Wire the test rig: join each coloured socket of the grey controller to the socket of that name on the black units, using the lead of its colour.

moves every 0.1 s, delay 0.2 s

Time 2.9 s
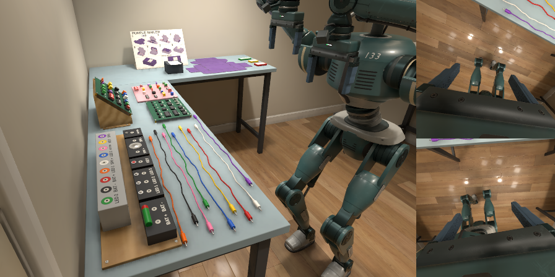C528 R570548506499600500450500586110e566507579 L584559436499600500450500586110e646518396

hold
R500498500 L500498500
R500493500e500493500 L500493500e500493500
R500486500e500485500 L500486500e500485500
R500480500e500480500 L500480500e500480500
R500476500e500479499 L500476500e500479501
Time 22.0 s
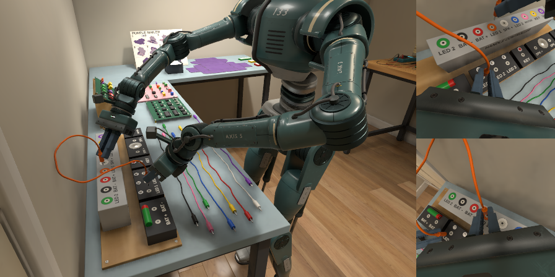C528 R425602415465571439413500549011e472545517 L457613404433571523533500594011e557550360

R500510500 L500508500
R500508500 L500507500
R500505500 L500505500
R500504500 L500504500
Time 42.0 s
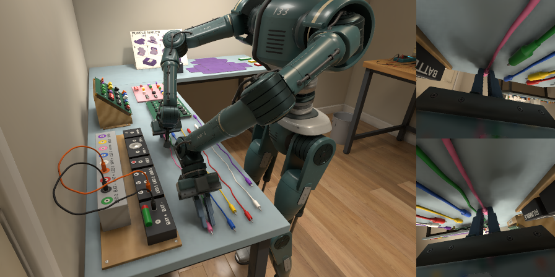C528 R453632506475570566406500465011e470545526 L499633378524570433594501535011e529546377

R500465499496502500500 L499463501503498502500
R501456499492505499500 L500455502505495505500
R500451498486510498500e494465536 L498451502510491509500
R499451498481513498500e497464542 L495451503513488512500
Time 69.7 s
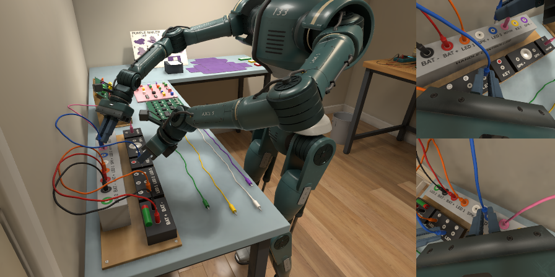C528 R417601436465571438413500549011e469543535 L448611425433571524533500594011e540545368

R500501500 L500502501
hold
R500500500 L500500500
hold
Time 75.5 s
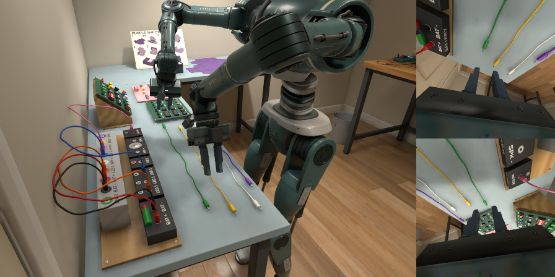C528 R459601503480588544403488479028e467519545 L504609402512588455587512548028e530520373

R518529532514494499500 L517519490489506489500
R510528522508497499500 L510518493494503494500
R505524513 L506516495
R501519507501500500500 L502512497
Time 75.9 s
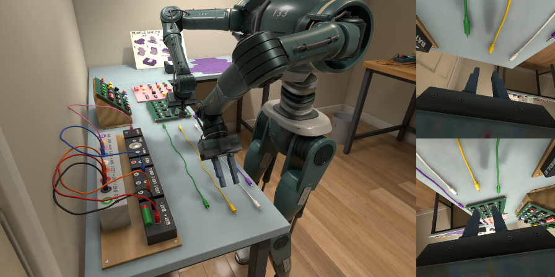C528 R469612519475573564406498466028e467526541 L514616397524572435593502536028e524528379

R499512503 L501508499
R500507501 L500504499
R500503500
L500501500
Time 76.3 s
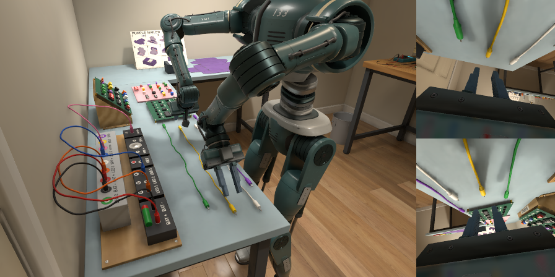C528 R470620523475571566406500465028e467532540 L516621395525571434594500535028e523532380

hold
hold
hold
R500506500500500500494e501508504 L500506500500500500494
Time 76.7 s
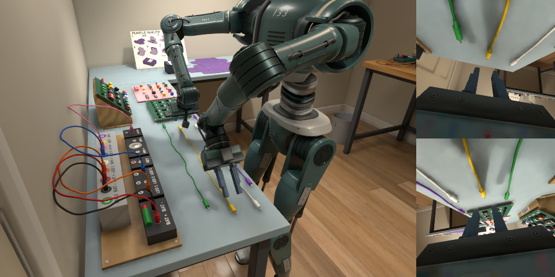C528 R470621523475571566406500465028e467532540 L516622395525571434594500535028e523533380

R500512499e503517505 L500512500e502512500
R500515499e503517502 L500515500500501500500e505518498
R500514499 L500515500e504515499
R500513499500499500500 L500514500
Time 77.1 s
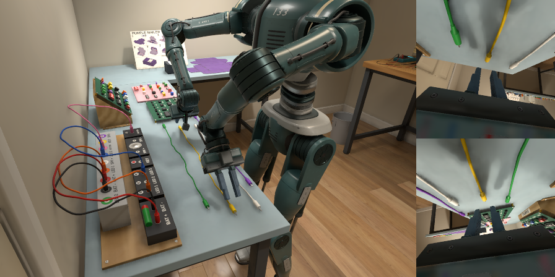C528 R470623523475571566406500465022e467536541 L516624395525571434594500535022e523535380

R500512500 L500512501
R500510500 L500510500
R500508500 L500508500
R500507500 L500507500
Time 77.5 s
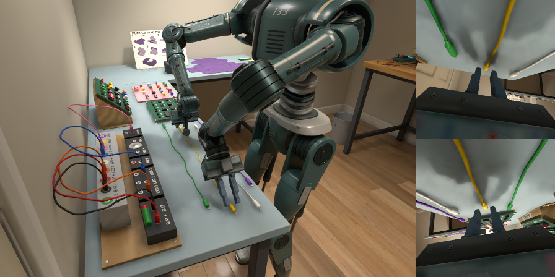C528 R470629523475571566406500465022e468541540 L516630395524570433594500534022e524541381

R500506501e502508503 L500506500e503508499
R500504501 L500504500e504507498
hold
hold
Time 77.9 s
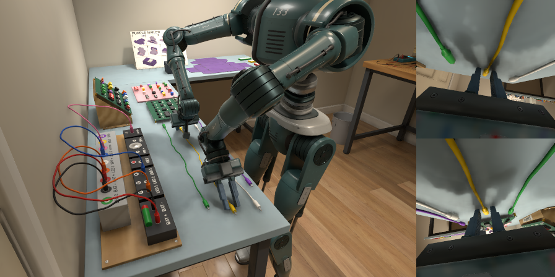C528 R470632523475571566407500464022e469543539 L516633395524570433594500534022e525544381

R500502500500500500478 L500502500501500499478
hold
hold
R500502501
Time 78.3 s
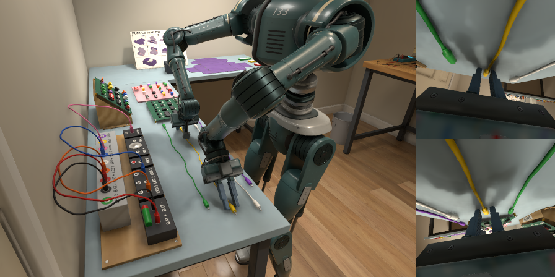C528 R470632522475570566407500465016e469544540 L515633395524571433594501534014e525544381

hold
hold
R499492500 L502491500
R498480500499501499500 L501480500501499500500
R496467497497502500500 L497466500503497503500
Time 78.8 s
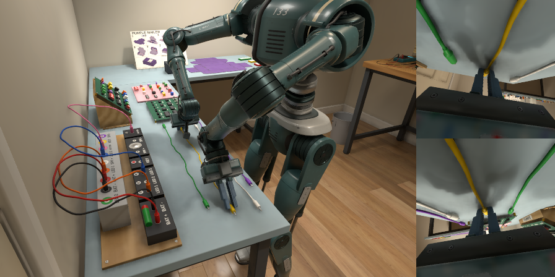C528 R470632522475570566407500464011e469544540 L515633395524571433594501534011e525544381

R493458495493505500500 L495458501506495505500
R488455493487508500500 L492454500511491508500
R484455492483511500500 L490455500515488511500e531464469
R480458489482512500500e504483523 L487459500517486513500e535469472
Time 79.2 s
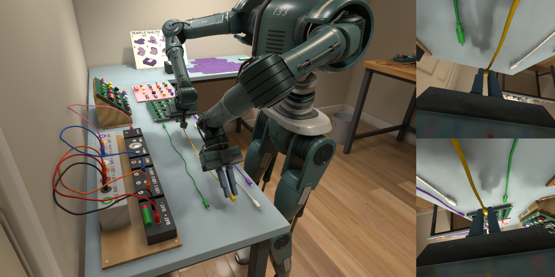C528 R468619521477574563405498468011e468535546 L514620395524575438593502538011e528535375

R476462487481512500500e509475530 L483463501517486513500
R472465485480512501500 L479466502517486513500
R470468482480513501500 L476469505517486514500
R469473479480512500500 L473473507517486514500
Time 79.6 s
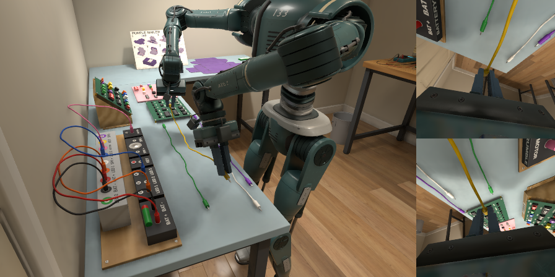C528 R462603517485587547402492483011e471523561 L510604395519589460584506554011e542522362

R468474476480512500500 L469474509517486513500
R467477473481512501500 L467478513517487513500
R467480471481512501500 L465480517517487514500
R468484469480512501500 L463484521518486514500
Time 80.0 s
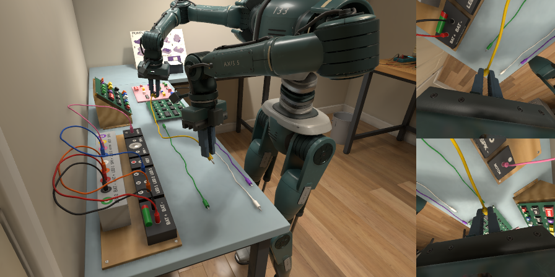C528 R447588508491598517401490507011e474519568 L497589399504600491568504573011e552518357

R469486467480512501500e497503493 L461486524518486514500
R470489465480512500500e496502490 L460489527517486514500
R471491464480512500500 L460491530517486514500
R472494463480513501500 L459494533518486514500
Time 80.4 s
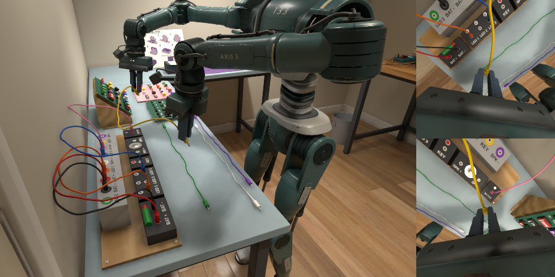C528 R433581494491599490404494527011e473520566 L481581408483597516552495585011e553520357

R474497462481512502500 L459497535517487514500e484510507
R475500461482510503500 L457499538512489514500
R476502459483507505500 L456501541505492514500
R479503462487503507500 L460503540499496512500
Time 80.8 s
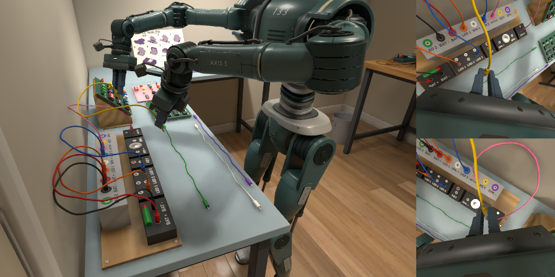C528 R421577478486592464411504545011e471523561 L464578422459585534536480591011e548524359

R483505467491501508500 L466506535495499510500
R489512476493500508500e499509489 L476516525493500508500
R495521485494500507500 L485529515493500507500
R497531493494500507500 L492544507493500507500
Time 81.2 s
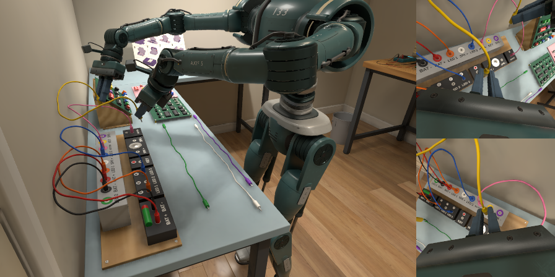C528 R411578462475581447413505549011e468529552 L447578438443575533533484593011e533528369

R499538497494500507500 L497553502493500507500
R500537500495500505500 L500551500495500505500e499530508
R501531501497500503500 L501543500497500503500
R501523501e501509497 L501532500
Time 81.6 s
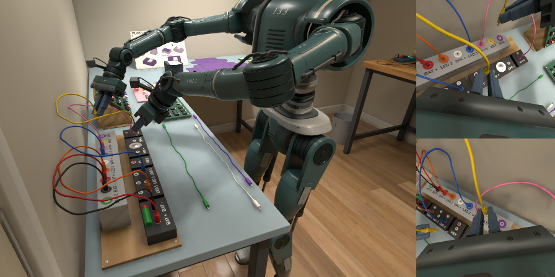C528 R409590458467573440413501549011e469536552 L443596442435572525533497594011e528538375

R501516500 L501523500
R500510500 L500515500
R500507500 L500509499
L500504500
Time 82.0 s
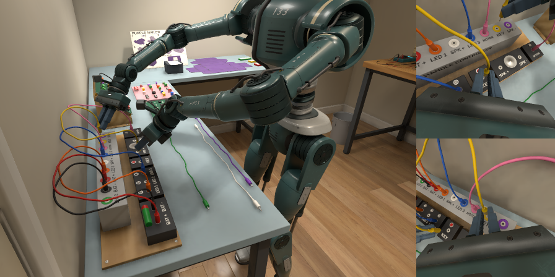C528 R409601458465570438413500549011e470542551 L443610443433571524533500594011e529547378

R500501500 L500502500
hold
hold
hold
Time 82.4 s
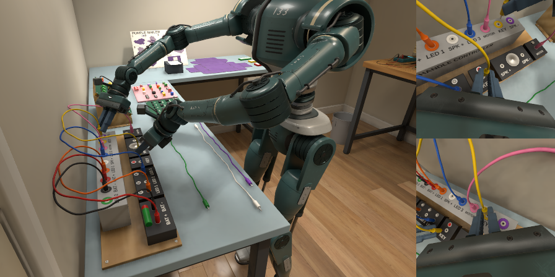C528 R409603458465570438413500549011e470543551 L443613442434571524533500594011e529549379

R501503499 L500502499
R501505499 L500505499
R500507500 L500507499
R500507501 L500507500
R500506500 L500506500
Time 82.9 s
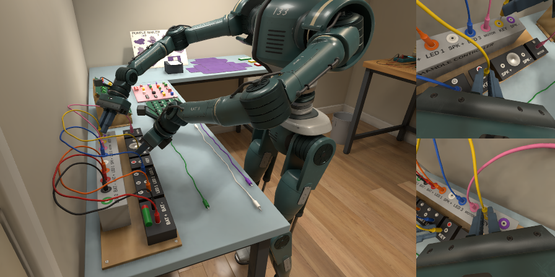C528 R409604458465570438413500549011e470543550 L443614442434571523533500594011e529549379

R500504500 L500504500
R500504500 L500504500
R500506500 L500506500
R500508500 L500508500
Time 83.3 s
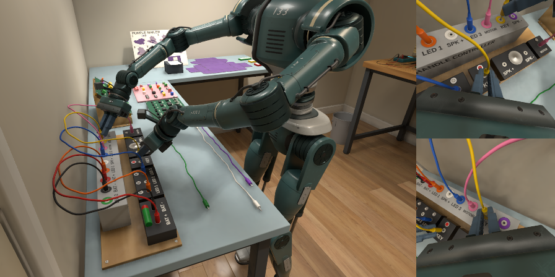C528 R409606458465570438413500549011e470545550 L443617442434571524533500594011e529551380

R501512500 L500511500
R501517502502500498500 L501516499500500498500
R502519503504500497500 L503518499499500496500
R503522504505499497500 L504521498498500495500
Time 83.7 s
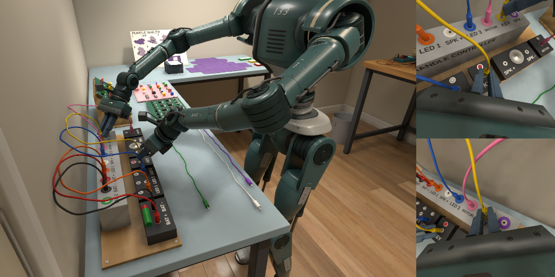C528 R409608458464570438413500549011e471546549 L443619442433570524533500594011e529553380

R503524505506499497500 L505522498498500494500
R503522505505500496500 L505520498
R503520505 L505519498
R502514503503500497500 L503513499499500496500
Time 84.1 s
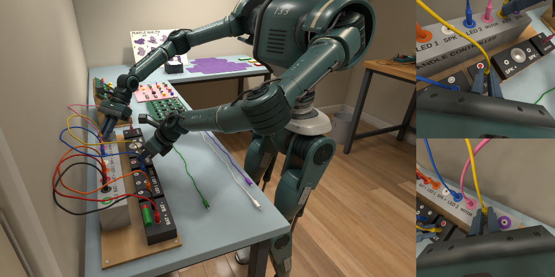C528 R409610458465570438413499549011e471547548 L443620442433571524534500594011e529554381

R501508502502500498500 L501507499500500498500
R501504501501500499500 L500503500
R500501500 L500500500500500499500
hold
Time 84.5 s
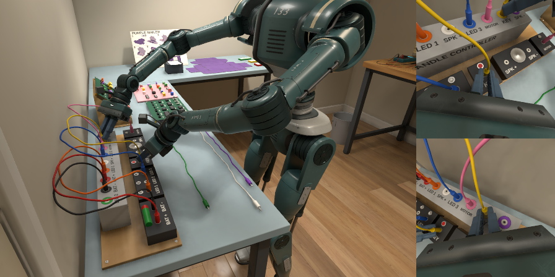C528 R409610458465570438413500549011e471547549 L443620442433570524534500594011e530554381

hold
R500501500500500500511 L500500500500500500511
hold
hold
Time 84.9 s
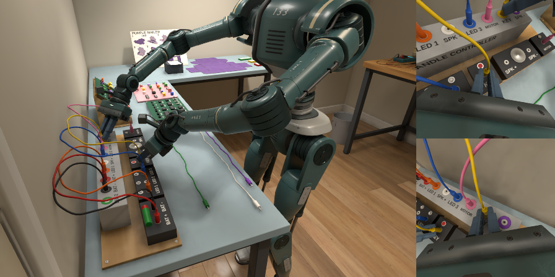C528 R409610458465571438413500549011e471547549 L443620442434571524534500594011e530554381

L500500500
R501498500 L500499500e498496500
R502489502 L504495499
R502479505e497484510 L508488498
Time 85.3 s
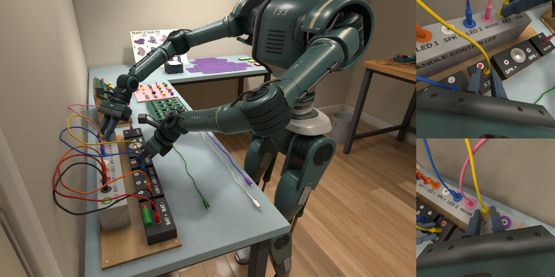C528 R409610458465570438413500549022e471547549 L443620442434571524534500594022e530554380

R502465505501500500500 L512480495499500499500
R502454504502499499500 L514475494498501498500
R502448504506497499500 L518474495496503496500
R503449505511495499500 L522477495493505492500
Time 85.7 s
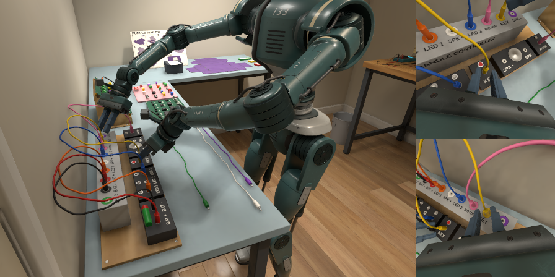C528 R410604459465571439413500549022e470541553 L445617441434571524534500594022e531550377

R508459511513495499500e498470503 L523484495491506490500
R515472518513494499500e500473508 L524492495490506490500
R524489530516493499500 L529498495489507488500e496477499
R531502539519492498506 L535499495487508486506e495477501
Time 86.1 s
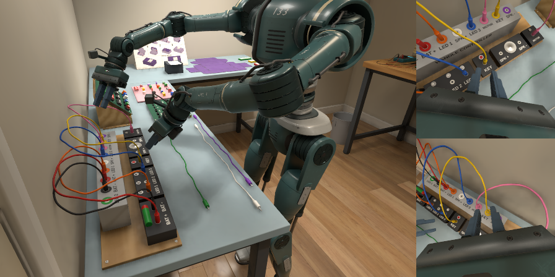C528 R412580462469579447410494544022e469529555 L454606439442579520540505592022e532539372

R537512545521491498500 L540500495485509484500e493479504
R540517549523490498500 L543503494484510483500e491480507
R541520551524490498500 L544504493483510482500
R541520551525489498500 L544503494483511482500
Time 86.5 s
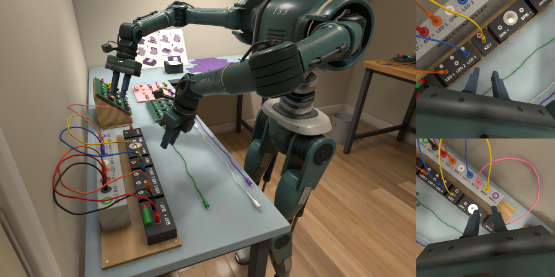C528 R423579476475590464406487532027e472521563 L467605437458590511550513586028e530529372

R542521550525489498500 L544503494483511482500
R542520550525490498500 L543502494483510482500
R542520550525490498500e504499507 L542503494483510482500
R541520549525490497500e503500507 L542503495483510483500
